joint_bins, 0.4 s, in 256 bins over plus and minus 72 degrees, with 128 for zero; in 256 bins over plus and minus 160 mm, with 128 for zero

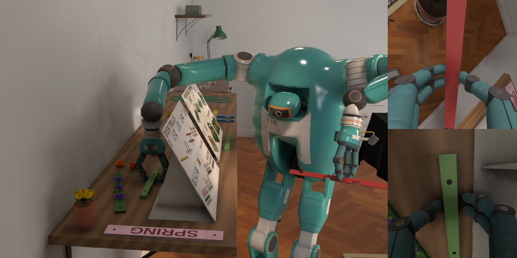R joints 81 58 -77 74 -91 76 95, 558 -294 17, 0 0 -100, -49 87 0, 32, tips 0 -25 146, 12 24 147, -12 24 147. L joints 113 92 -115 137 -118 58 66, 414 308 117, 41 6 -91, 90 -20 40, 16, tips 0 17 145, 12 -17 146, -12 -17 146. Torso joints 468. Base. Camera 1623 629 582, -79 -55 -27, -58 82 1

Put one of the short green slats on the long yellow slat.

128 128 128 128 128 128 128 4 128 142 121 128 117 123 128 118 123 140 119 138 134 146 134 152 3 128 128 128 128 128 128 128 128 128 128 128 128 128
